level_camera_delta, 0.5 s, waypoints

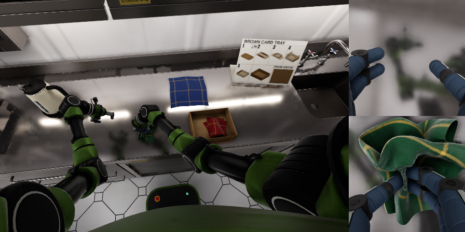R -192 908 394, 0 100 0, 99 0 12, 0, tips 0 -12 145, 12 5 147, -12 7 147. L -408 824 437, -3 98 17, 98 0 18, 57, tips 0 38 145, 12 -37 146, -12 -36 146. Base. Camera 927, 0 88 48, 100 0 0

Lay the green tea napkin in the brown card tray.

R521423501501501500499t500531481i500476486m500475486 L500500500500500500501t500500500i500500500m500500500 B500500500
